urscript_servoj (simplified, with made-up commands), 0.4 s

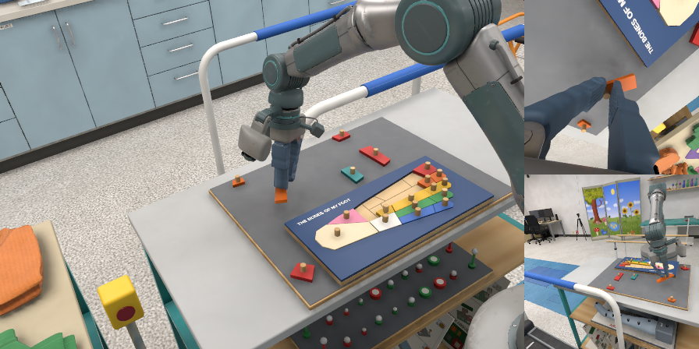R joints -10 37 85 14 63 -26, 610 155 874, -11 21 -97, -47 85 24, 11. Torso joints 54. Base. Camera -133 571 1508, 73 -36 -58, -51 -85 -11
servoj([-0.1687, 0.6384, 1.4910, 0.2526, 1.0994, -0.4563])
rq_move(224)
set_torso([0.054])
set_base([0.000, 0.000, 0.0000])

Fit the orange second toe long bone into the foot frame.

servoj([-0.1031, 0.5469, 1.6223, 0.1038, 1.1797, -1.1766])
rq_move(228)
